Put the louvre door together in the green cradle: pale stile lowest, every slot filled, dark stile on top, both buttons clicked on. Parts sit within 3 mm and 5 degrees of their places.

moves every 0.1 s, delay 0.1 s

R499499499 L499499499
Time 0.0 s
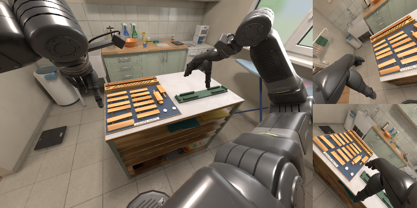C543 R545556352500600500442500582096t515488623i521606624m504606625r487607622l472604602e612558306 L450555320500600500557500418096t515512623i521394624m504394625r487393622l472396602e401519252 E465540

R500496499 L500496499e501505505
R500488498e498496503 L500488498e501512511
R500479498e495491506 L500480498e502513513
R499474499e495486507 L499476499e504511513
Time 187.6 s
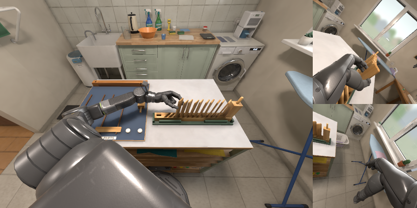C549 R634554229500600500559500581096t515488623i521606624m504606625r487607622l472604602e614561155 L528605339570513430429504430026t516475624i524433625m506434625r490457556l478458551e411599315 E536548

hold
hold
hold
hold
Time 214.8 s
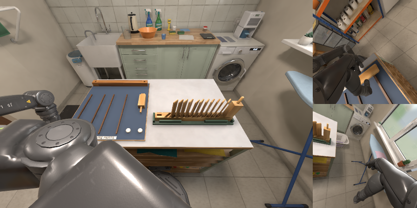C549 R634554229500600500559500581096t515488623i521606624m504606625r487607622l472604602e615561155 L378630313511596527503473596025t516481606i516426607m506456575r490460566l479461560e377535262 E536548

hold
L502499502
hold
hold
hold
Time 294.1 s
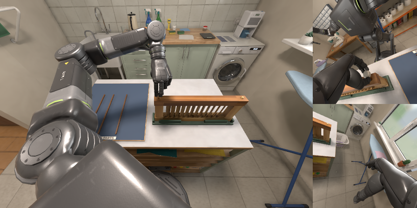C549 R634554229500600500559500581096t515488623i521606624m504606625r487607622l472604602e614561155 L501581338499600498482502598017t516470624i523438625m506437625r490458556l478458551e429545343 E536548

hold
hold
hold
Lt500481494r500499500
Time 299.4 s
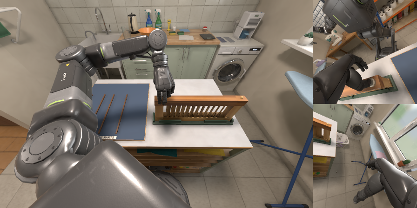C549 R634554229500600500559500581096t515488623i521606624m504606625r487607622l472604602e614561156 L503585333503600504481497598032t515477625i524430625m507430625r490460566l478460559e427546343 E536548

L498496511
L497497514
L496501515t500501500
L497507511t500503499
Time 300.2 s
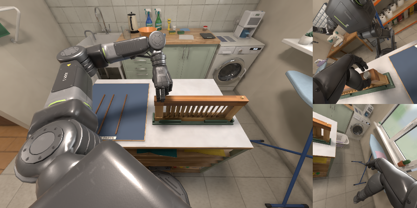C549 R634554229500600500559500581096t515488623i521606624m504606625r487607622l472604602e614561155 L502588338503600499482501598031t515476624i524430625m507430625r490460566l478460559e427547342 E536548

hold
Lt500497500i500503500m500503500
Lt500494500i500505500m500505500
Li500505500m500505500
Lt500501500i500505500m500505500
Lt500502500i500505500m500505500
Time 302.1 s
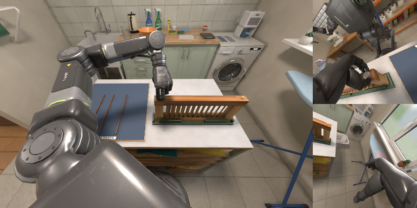C549 R634554229500600500559500581096t515488623i521606624m504606625r487607622l472604602e614561155 L502587338503600500482501598021t515474625i524439625m507437626r490459562l479460556e427547342 E536548

hold
L500500500
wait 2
Lt500498500i500501500m500502499
Lt499500500i499500500m500500501
Lt500501500i500499500m500499500
Lt500501500i500498500m500498500
Lt500502500i500497500m500497500
Lt500503500i500497500m500497500
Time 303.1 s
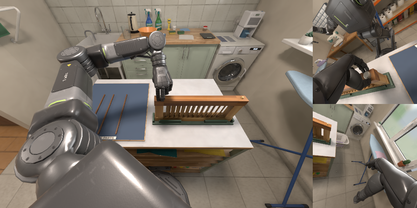C549 R634554229500600500559500581096t515488623i521606624m504606625r487607622l472604602e614561155 L502588338503600500481501598024t515475625i524437626m507436626r490459562l479460556e427547342 E536548

Lt500504500i500494500m500494500r500500502l500500501
Lt500501500m500495499l500500502
Lt500499500m500497499r500500502
Lr500500502l500500502
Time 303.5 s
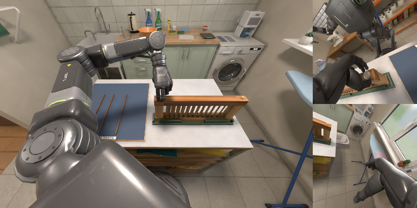C549 R634554229500600500559500581096t515488623i521606624m504606625r487607622l472604602e614561155 L502588338503600500481501598032t514478625i524431626m507430626r490459564l478460557e427547342 E536548

hold
hold
Lr500500501l501500501
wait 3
L499495500
L500487499
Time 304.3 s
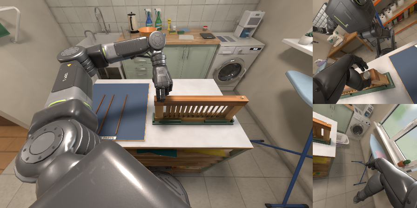C549 R634554229500600500559500581096t515488623i521606624m504606625r487607622l472604602e614561155 L502587338503600499481501598031t515477625i524430626m507430625r490459566l479460559e427547342 E536548

L501485494
L503490484
L503499481
L502507488
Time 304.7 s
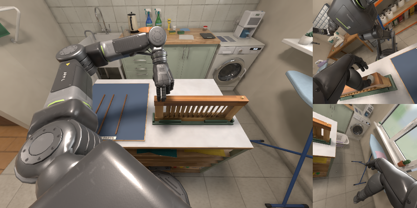C549 R634554229500600500559500581096t515488623i521606624m504606625r487607622l472604602e614561155 L503583333503600500481501598031t515477625i524430626m507430625r490459566l479460559e427546342 E536548

L501513496
L500515500
L499520501t500499500
L499523501498500501500t500498500e499505500
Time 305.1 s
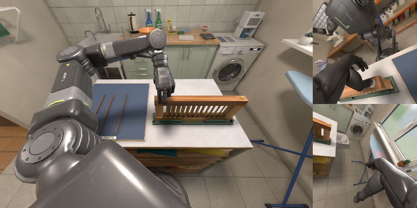C549 R634554229500600500559500581096t515488623i521606624m504606625r487607622l472604602e614561156 L503585333504600502481499598033t515478624i524430626m507430625r490459566l479460559e427547343 E536548

L499524502
hold
L499524503t500496501
Lt500496501
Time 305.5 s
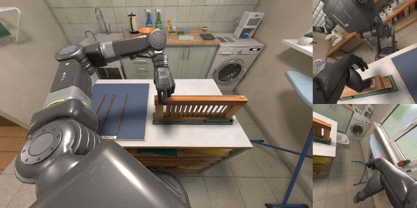C549 R634554229500600500559500581096t515488623i521606624m504606625r487607622l472604602e614561156 L503585334503600504481496598032t515478623i524430626m507430625r490459566l479460559e427545343 E536548

L500501503500500500500t500498501i500498500m500498500
hold
R500499502 Lt501500501
L499501500t500502500
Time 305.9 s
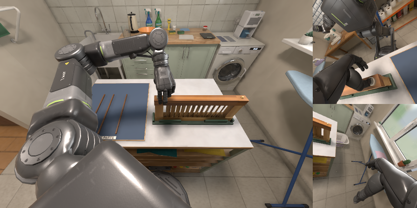C549 R634554229500600500559500581096t515488623i521606624m504606625r487607622l472604602e614561155 L503585333503600506481495598032t515475624i524429626m507428625r490459566l479460559e427545342 E536548

hold
Lt500502500
L499499501497500500500t500502501
L499495501496500500500
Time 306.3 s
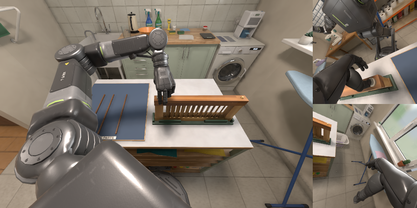C549 R634554229500600500559500581096t515488623i521606624m504606625r487607622l472604602e614561155 L503585333503600504481497598035t514478624i524428626m507428625r490459566l479460559e427545342 E536548

L499493501495500500500t501501500
L499491501495501500500
L499493500
Lt500499500
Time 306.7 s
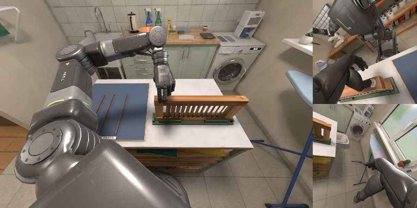C549 R634554229500600500559500581096t515488623i521606624m504606625r487607622l472604602e614561155 L503582332503600498482502598036t515479624i524428626m507428625r490459566l479460559e428545342 E536548

hold
hold
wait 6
L498502508500499500500
L497504515
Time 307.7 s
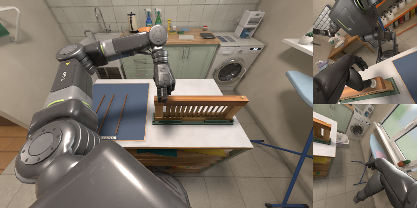C549 R634554229500600500559500581096t515488623i521606624m504606625r487607622l472604602e614561155 L503582332503600498482502598035t515478625i524428626m507428625r490459566l479460559e428545342 E536548

L496507517
L497509513501500500500
L498511507
L499512503
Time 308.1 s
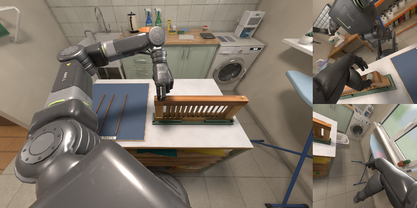C549 R634554229500600500559500581096t515488623i521606624m504606625r487607622l472604602e614561155 L502585338503600499481502598035t515478625i524428626m507428625r490459566l479460559e427547342 E536548

L500508501
L500503500
hold
hold
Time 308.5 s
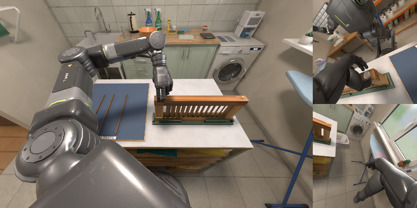C549 R634554229500600500559500581096t515488623i521606624m504606625r487607622l472604602e614561155 L502588338503600499481501598035t515478625i524428626m507428625r490459566l479460559e427548342 E536548

hold
Lt500495500i500506500m500505500
hold
Lt500495500i500506500m500505500
Lt500500499i500506500m500505500
Lt500501500i500506500m500505500
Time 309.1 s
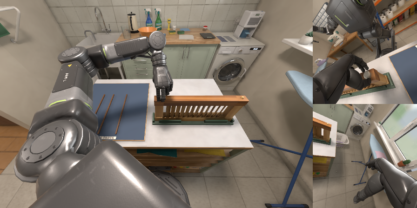C549 R634554229500600500559500581096t515488623i521606624m504606625r487607622l472604602e614561155 L502588338503600499481501598025t515474625i524435626m507433625r490459566l479460559e427548342 E536548

Li500506500m500505500
Li499502500m500505500
Lm500505500
Lt500497499i499503499m499501499
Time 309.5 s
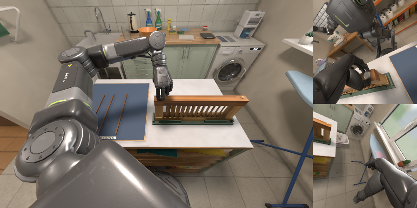C549 R634554229500600500559500581096t515488623i521606624m504606625r487607622l472604602e614561155 L502587338503600499481501598022t515476625i523439626m507440626r490459566l479460559e427548342 E536548

Lt500494499i500505499m499501499r500500499l500500499
Lr500500497l500500498
L499498501l500500497
L500497500r500500497
L500496500
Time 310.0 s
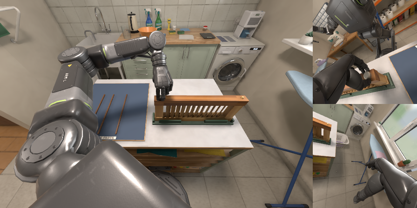C549 R634554229500600500559500581096t515488623i521606624m504606625r487607622l472604602e614561155 L502587338503600499481501598020t515475625i524440626m506439625r490459563l479460557e427547342 E536548

hold
hold
hold
R499510500 L499500501t500496499i499503499
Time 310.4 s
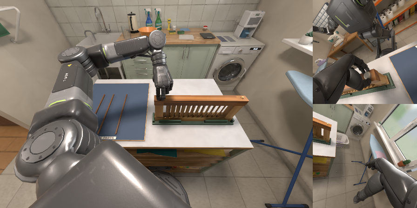C549 R634554229500600500559500581096t515488623i521606624m504606625r487607622l472604602e614561155 L502587338503600499481502598020t515475625i524440626m506439625r490459562l479460556e427547342 E536548

R499522500500501500500 L499501501t500499500i500501500m500501500
R499538499 Lt500501500i500499500m500499500
R499549498499502500500 Lt500501500i500499500m500498500
R498555497499503500500e478547494 Lt500502500i500498500m500497500
